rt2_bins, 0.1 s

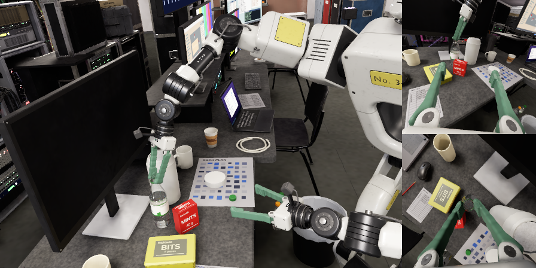R 739 -505 231, 37 2 -93, 4 -100 0, 25. L 579 -206 223, 21 -96 -18, -98 -22 0, 115. Camera 1073 339 833, -48 -75 -45, -81 58 -9

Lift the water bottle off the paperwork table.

0 128 128 142 128 128 128 253 128 128 128 128 128 128 19
